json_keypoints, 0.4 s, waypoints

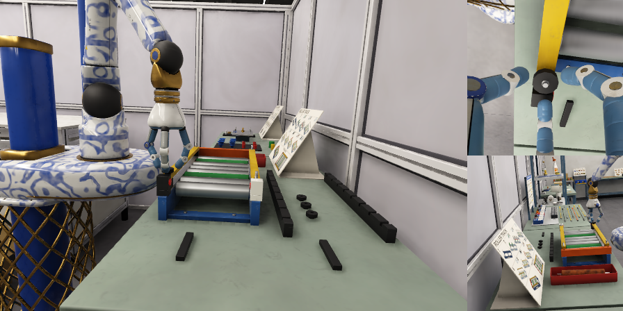R 302 -172 127, 0 -1 -100, 93 -37 1, 40, tips 0 -28 146, 24 14 146, -25 14 146. Base. Camera 487 -838 286, -3 98 -19, 100 4 4
{"arm": {"points": [301.4, -170.8, 246.8, 274.1, -160.5, 126.6, 329.7, -182.7, 127.0], "thumb": [0.0, -28.0, 146.4], "index": [23.8, 14.0, 146.3], "middle": [-24.5, 14.0, 146.3]}, "base": [0.0, 0.0, 0.000]}

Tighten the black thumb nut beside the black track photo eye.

{"arm": {"points": [301.7, -171.1, 244.7, 276.0, -186.6, 124.8, 327.6, -156.8, 124.7], "thumb": [0.0, -28.1, 146.4], "index": [23.1, 13.3, 146.0], "middle": [-24.6, 14.1, 146.2]}, "base": [0.0, 0.1, 0.000]}
